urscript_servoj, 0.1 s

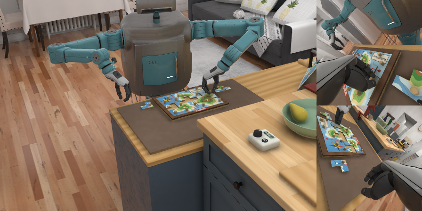R joints 105 76 -82 129 85 -59 15, 482 -245 102, 0 0 -100, 77 64 0, 18, tips 15 30 124, 24 63 125, 6 63 125. L joints 120 63 -111 116 124 -56 -63, 444 200 49, 3 -1 -100, 19 98 0, 5, tips 15 -36 124, 24 -56 125, 6 -56 126. Torso joints 152. Base. Camera 2191 -370 968, -87 15 -48, 20 98 -6
servoj([1.8311, 1.3309, -1.4339, 2.2444, 1.4844, -1.0287, 0.2558]) # right
rq_move(206) # right
set_thumb([0.015, 0.030, 0.124]) # right
set_index([0.024, 0.063, 0.125]) # right
set_middle([0.006, 0.063, 0.125]) # right
servoj([2.0939, 1.0984, -1.9400, 2.0192, 2.1557, -0.9858, -1.0940]) # left
rq_move(243) # left
set_thumb([0.015, -0.036, 0.124]) # left
set_index([0.024, -0.056, 0.125]) # left
set_middle([0.006, -0.056, 0.126]) # left
set_torso([0.152])
set_base([0.000, 0.000, 0.0000])

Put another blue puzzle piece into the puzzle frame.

set_thumb([0.015, 0.029, 0.124]) # right
servoj([2.0911, 1.0980, -1.9403, 2.0187, 2.1537, -0.9835, -1.0949]) # left
rq_move(255) # left
set_thumb([0.015, -0.039, 0.124]) # left
set_index([0.023, -0.055, 0.125]) # left
set_middle([0.006, -0.054, 0.125]) # left
